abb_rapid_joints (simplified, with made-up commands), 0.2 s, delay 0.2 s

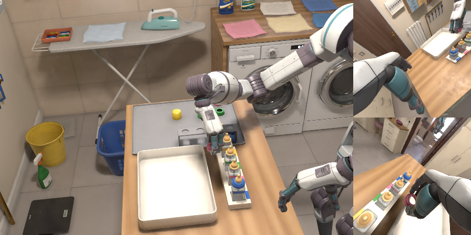R joints 45 30 -20 101 72 -99 -46, 641 -176 183, 1 -2 -100, 13 99 -2, 42, tips 21 26 153, 30 89 155, 5 88 154. L joints 58 72 -34 117 81 -73 8, 599 353 352, 1 0 -100, -87 50 0, 119, tips 21 14 152, 30 -130 154, 6 -130 154. Torso joints 555. Base. Camera 1194 942 1268, -27 -75 -60, -92 38 -6
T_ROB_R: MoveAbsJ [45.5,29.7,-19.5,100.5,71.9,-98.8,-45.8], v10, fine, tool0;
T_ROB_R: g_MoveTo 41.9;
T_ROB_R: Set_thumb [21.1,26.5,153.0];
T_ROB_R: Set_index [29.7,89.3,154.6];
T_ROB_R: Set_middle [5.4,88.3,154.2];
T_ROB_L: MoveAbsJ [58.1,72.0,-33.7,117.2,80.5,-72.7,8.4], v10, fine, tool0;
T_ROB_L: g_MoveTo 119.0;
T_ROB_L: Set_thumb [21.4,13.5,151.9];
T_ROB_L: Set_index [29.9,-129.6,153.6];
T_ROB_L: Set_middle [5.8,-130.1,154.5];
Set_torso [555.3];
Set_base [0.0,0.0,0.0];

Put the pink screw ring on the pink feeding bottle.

T_ROB_R: MoveAbsJ [46.1,28.6,-27.2,106.0,74.2,-97.3,-42.5], v300, fine, tool0;
T_ROB_R: g_MoveTo 27.2;
T_ROB_R: Set_thumb [22.5,43.3,149.8];
T_ROB_R: Set_index [29.3,77.4,152.4];
T_ROB_R: Set_middle [5.9,84.0,153.0];
T_ROB_L: MoveAbsJ [58.1,71.9,-33.7,117.2,80.5,-72.7,8.5], v10, fine, tool0;
Set_base [0.0,0.1,0.0];
